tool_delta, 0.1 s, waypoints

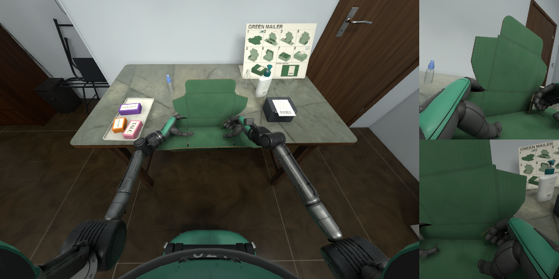R 74 481 423, -70 69 20, 16 -11 98, 41, tips 15 18 124, 21 74 125, 4 75 125, -12 76 122, -28 78 109. L -87 492 457, 88 40 24, -1 54 -84, 51, tips 16 -14 124, 21 -80 125, 4 -80 125, -12 -81 122, -28 -83 109. Base. Head 0 45. Camera 1282, 0 79 61, 100 0 0

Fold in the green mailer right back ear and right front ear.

R500502502500500500501t500501500i500500500m500501500r500500500l500501500 L494505504499498502515t474514494i501499501m500501500r500501500l500500499 B500500500 E501499
